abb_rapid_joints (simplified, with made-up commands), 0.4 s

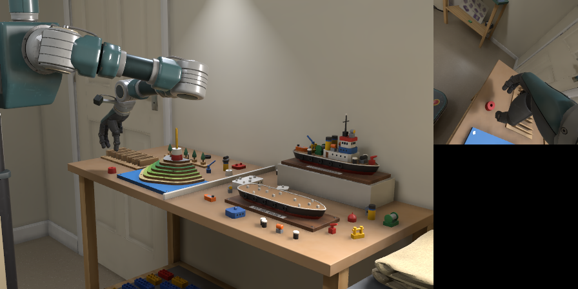R joints 75 30 -99 116 69 -45 5, 374 101 895, -2 -1 -100, 9 100 -1, 52, tips 15 13 125, 24 80 126, 6 80 125, -10 40 66, -21 39 59. Torso joints 728. Base. Camera -616 -1377 1279, 70 68 -21, 70 -71 0
MoveAbsJ [74.7,29.7,-98.7,115.8,68.7,-45.3,4.8], v10, fine, tool0;
g_MoveTo 51.8;
Set_thumb [14.7,13.3,124.6];
Set_index [24.0,80.1,125.6];
Set_middle [6.2,80.2,125.2];
Set_ring [-9.8,39.9,66.0];
Set_little [-21.3,38.7,59.3];
Set_torso [728.1];
Set_base [0.0,0.0,0.0];

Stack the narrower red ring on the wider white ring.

MoveAbsJ [70.5,28.8,-101.0,112.0,65.9,-41.9,0.5], v150, fine, tool0;
g_MoveTo 52.0;
Set_thumb [14.8,13.4,124.6];
Set_index [24.2,80.8,125.1];
Set_ring [-9.9,40.7,65.8];
Set_little [-21.0,38.7,59.3];
Set_base [0.0,-0.1,0.0];
